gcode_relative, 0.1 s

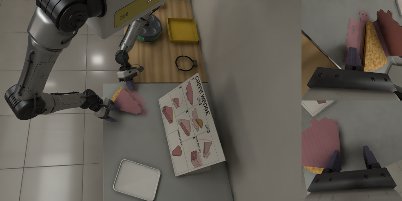R 145 -147 41, 61 46 -64, 55 -83 -7, 59. L 76 33 23, 73 -21 -65, -2 -96 29, 0. Base. Camera 502 -463 1190, -23 40 -89, 69 71 14

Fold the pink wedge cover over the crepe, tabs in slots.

T1 G91 G1 X-1.8 Y3.2 Z1.8 A0.0 B0.0 C0.0 S59.7
